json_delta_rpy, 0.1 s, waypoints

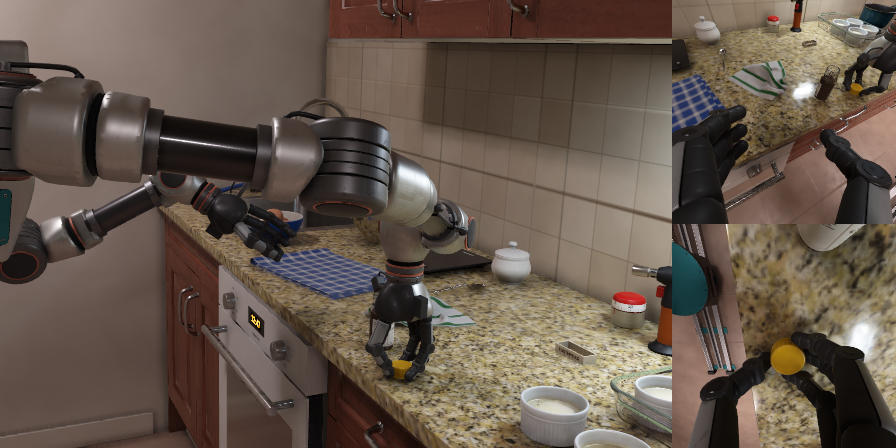R 648 -301 17, 0 0 -100, 98 -19 0, 32, tips 0 -21 144, 23 17 146, 0 29 146, -23 3 146. L 650 37 142, 60 -59 -54, -70 -71 0, 84, tips 0 52 145, 23 -50 146, 0 -50 146, -23 -50 147. Camera -191 -1120 511, 63 74 -22, 77 -64 3

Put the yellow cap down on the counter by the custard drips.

{"right": {"position": {"x": 0.2, "y": -0.4, "z": -0.9}, "rotation": {"roll": -0.1, "pitch": 0.0, "yaw": 0.2}, "grip": 0.14, "thumb": {"thumb_x": 0.0, "thumb_y": 28.5, "thumb_z": -14.7}, "index": {"index_x": 0.0, "index_y": -19.8, "index_z": -8.8}, "middle": {"middle_x": 0.0, "middle_y": -25.0, "middle_z": -8.8}, "ring": {"ring_x": 0.0, "ring_y": -3.2, "ring_z": -1.2}}, "left": {"position": {"x": 9.5, "y": 23.5, "z": 21.5}, "rotation": {"roll": 2.2, "pitch": 2.0, "yaw": 0.0}, "thumb": {"thumb_x": 0.0, "thumb_y": 0.1, "thumb_z": -0.2}, "index": {"index_x": 0.0, "index_y": 0.0, "index_z": -0.4}, "middle": {"middle_x": 0.0, "middle_y": -0.6, "middle_z": -0.3}, "ring": {"ring_x": 0.0, "ring_y": 0.5, "ring_z": -0.2}}}
